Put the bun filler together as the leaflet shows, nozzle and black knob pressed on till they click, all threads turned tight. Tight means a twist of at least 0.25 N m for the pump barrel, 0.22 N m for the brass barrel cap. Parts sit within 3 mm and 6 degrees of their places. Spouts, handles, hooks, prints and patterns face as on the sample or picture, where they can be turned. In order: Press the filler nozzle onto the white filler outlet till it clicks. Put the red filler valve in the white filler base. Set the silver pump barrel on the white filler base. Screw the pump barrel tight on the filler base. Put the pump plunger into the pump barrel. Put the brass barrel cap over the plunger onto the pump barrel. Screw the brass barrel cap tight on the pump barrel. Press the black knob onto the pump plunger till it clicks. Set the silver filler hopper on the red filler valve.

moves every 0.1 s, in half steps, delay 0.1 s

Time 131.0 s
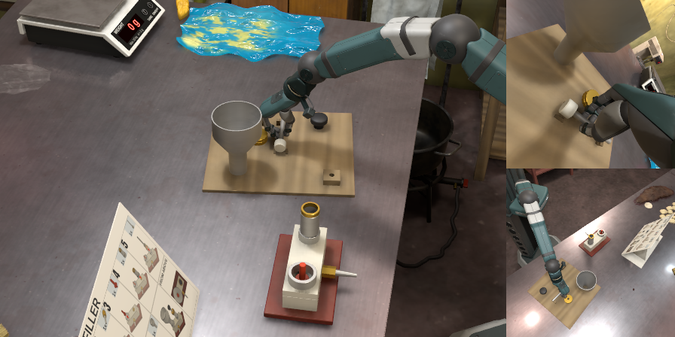C541 R511824663519597516404515521007t515535624i524555625m506558624e596726611

hold
hold
hold
R503482497
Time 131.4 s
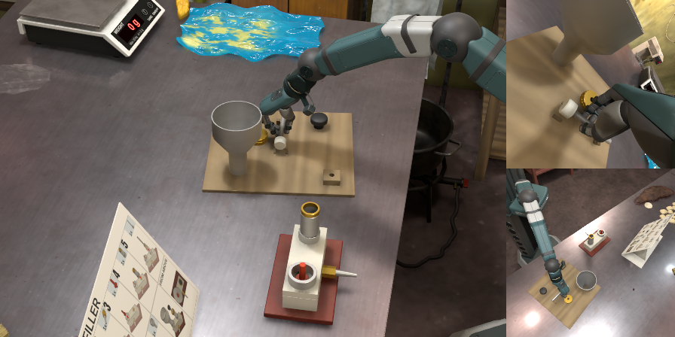C541 R511823663519597516404516521007t515535624i524555625m506558624e596725611

R508466493501498502500
R523454480506494504500
R538450464511490507500
R542452444516482509500
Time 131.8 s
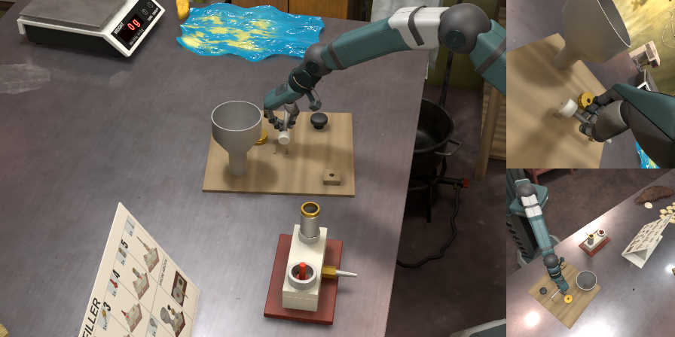C541 R514816660516597520403513519007t515535624i524555625m506558624e599719609

R535460429519478513500
R525466424520476514500t500516494
R517468425521474512500
R510468423521474512500
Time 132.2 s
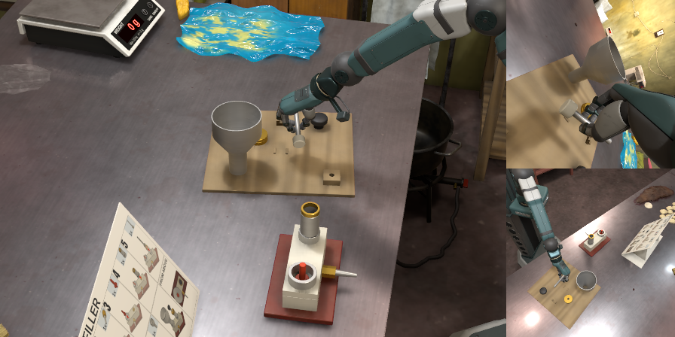C541 R520808646502594535400501503007t515535624i524555625m506558624e608703600

R506470424519474513500
R504470425520474514500
R504472425520474514500
R504472425520474514500
